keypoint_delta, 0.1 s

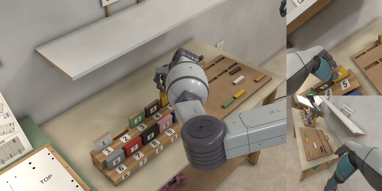R 740 743 1473, 0 100 0, -99 0 13, 119, tips 21 -14 152, 30 130 154, 6 130 155. L 49 888 1101, -3 100 3, 67 4 -74, 10, tips 21 -42 153, 31 -72 155, 5 -72 155. Base. Camera 1824, -4 64 77, 100 7 0

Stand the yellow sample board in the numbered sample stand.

R500500500t500500500i500500500 L500505500493500508506501494t502484495i499511496m500506498
